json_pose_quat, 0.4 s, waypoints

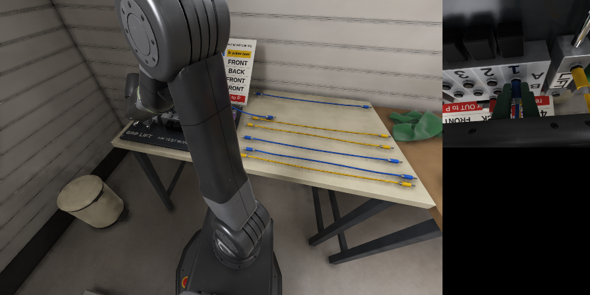R 451 366 80, 64 0 -77, 1 100 0, 13. Base. Head 13 48. Camera -93 19 506, 65 15 -74, 23 -97 0
{"arm": {"position": [0.451, 0.366, 0.080], "rotation": [0.338, 0.004, 0.941, 0.000], "gripper": 0.013}, "base": [0.000, 0.000, 0.000], "head": [0.228, 0.839]}

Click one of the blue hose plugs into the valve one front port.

{"arm": {"position": [0.451, 0.366, 0.079], "rotation": [0.338, 0.005, 0.941, 0.000], "gripper": 0.026}}
